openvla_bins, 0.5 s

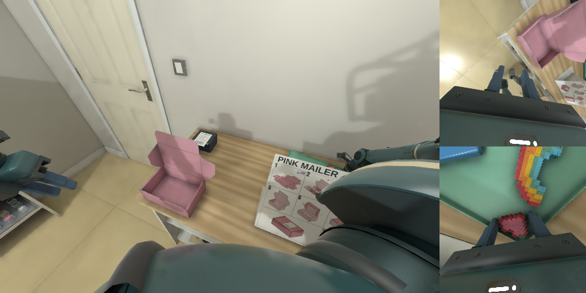R 545 192 690, -2 72 70, 96 -17 21, 62. L -397 105 369, 21 52 83, 93 -37 0, 36. Base. Head -25 42. Camera 1421, 0 -74 -67

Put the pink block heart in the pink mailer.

128 128 128 128 129 127 126 128 128 128 128 128 128 83 128 128 128 128 128
